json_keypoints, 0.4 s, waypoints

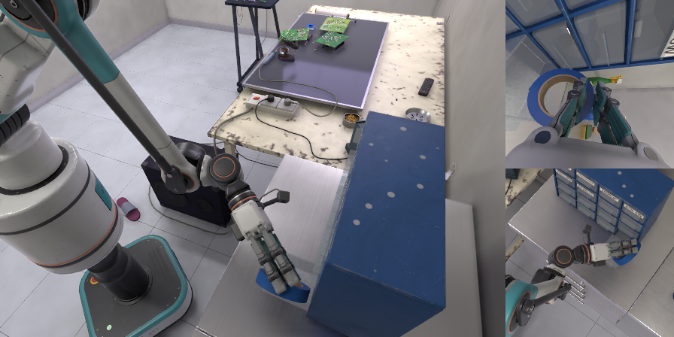R 413 -623 156, -8 -95 -29, -41 -23 88, 19. Camera 266 -771 704, 35 57 -74, 83 -56 -4
{"arm": {"points": [422.7, -509.0, 191.1, 420.9, -618.9, 139.1, 404.8, -628.0, 173.7]}}

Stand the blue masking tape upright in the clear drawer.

{"arm": {"points": [450.7, -500.3, 152.6, 442.2, -613.7, 112.9, 434.7, -617.7, 131.0]}}
